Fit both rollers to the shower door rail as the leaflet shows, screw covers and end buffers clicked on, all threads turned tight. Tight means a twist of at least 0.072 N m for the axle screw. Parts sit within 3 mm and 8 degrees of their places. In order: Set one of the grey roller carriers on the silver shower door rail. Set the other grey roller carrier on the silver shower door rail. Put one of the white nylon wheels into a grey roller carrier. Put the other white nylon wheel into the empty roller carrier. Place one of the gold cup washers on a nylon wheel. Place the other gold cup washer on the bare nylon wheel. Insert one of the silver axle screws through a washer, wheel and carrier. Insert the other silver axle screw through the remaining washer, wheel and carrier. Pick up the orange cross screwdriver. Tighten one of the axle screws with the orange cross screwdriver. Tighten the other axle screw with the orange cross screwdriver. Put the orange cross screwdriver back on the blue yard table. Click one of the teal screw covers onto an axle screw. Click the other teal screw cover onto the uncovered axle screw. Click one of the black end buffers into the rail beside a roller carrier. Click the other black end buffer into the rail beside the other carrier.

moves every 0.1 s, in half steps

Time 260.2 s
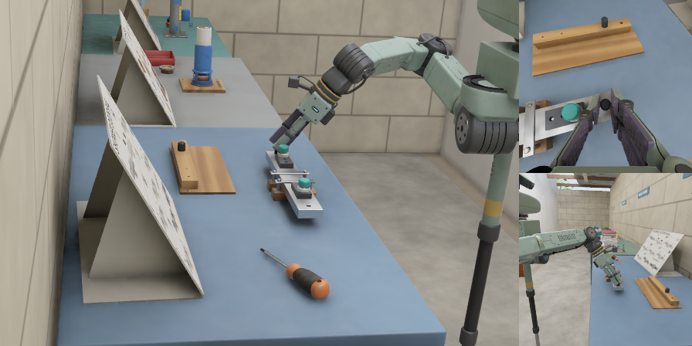C520 R522653718440580505508500600016e615612786

R500506500
R500500500
R500498500
hold
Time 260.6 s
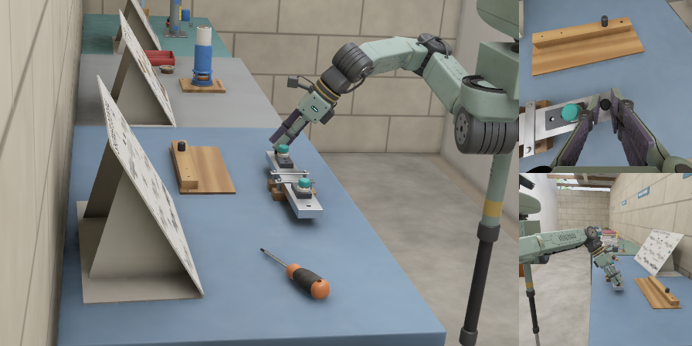C520 R522653718441581504508500600016e614612786

hold
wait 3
R500498500500500500510
hold
hold
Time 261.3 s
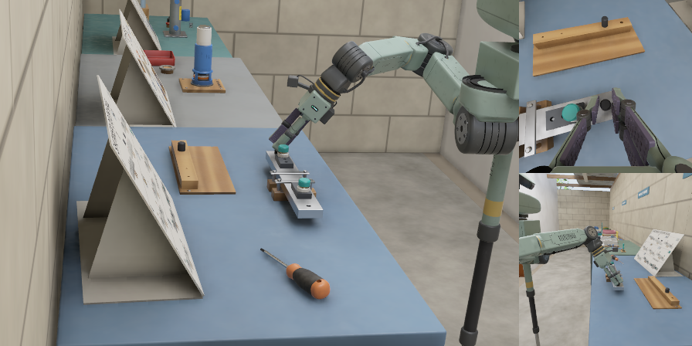C520 R522653718441581504507500600024e615612786

R500500500
R500490500
R498472500
R482460501
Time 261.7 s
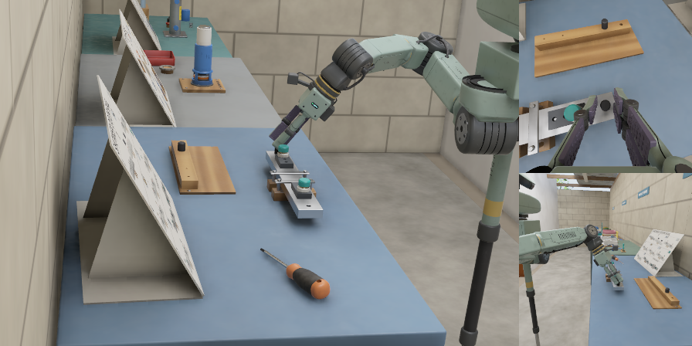C520 R522651718441581504508500600026e614611786

R453462502500502500500
R422470505500504502500
R394484504502504502500
R384494505502504502500
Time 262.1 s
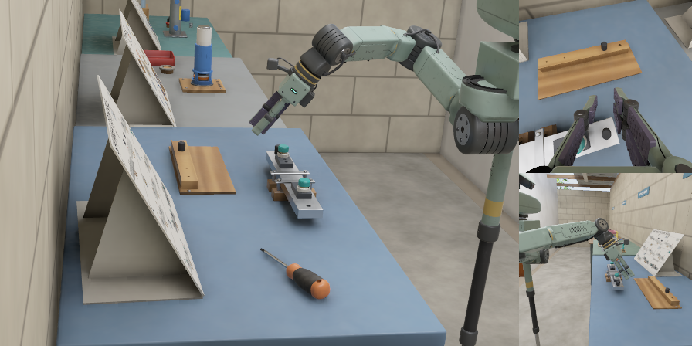C520 R507644719441581506509500600027e604607781

R384502505501504504500
R398506505
R416508504499502504500
R430512504
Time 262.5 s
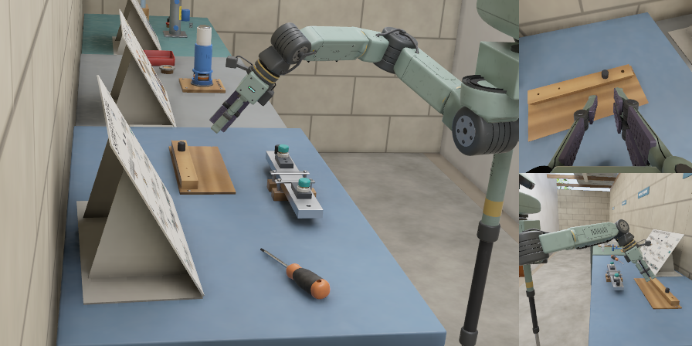C520 R485645720440580507512500599027e589608775

R442516504501502504500
R457520503
R475524502
R490520500
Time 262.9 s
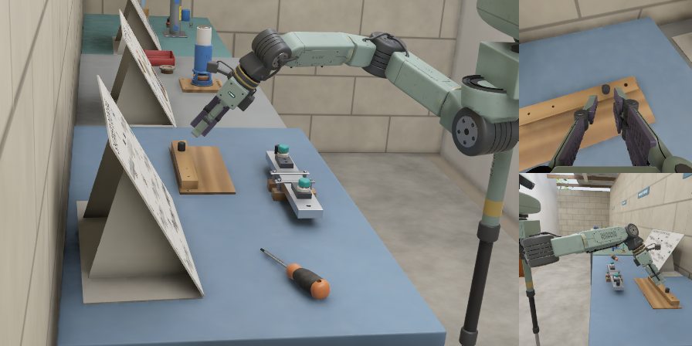C520 R476649720439579508512500599026e583611772

hold
hold
hold
hold
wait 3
